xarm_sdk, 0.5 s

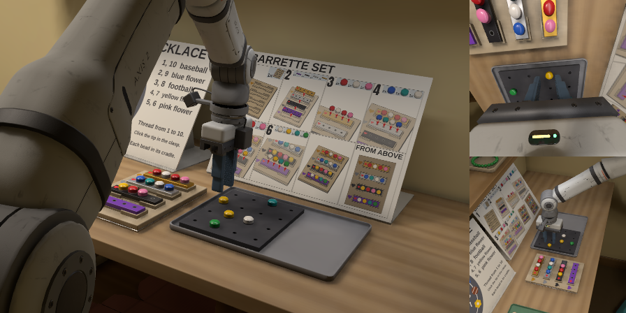R 561 421 54, -1 0 -100, 91 41 -1, 29. Camera -9 -343 419, 58 75 -31, 80 -59 8
arm.set_servo_cartesian([561.1, 420.7, 54.3, -179.5, -0.3, 114.4])
arm.set_gripper_position(227)

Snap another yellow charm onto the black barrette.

arm.set_servo_cartesian([564.9, 418.6, 43.4, -179.7, -0.1, 114.4])
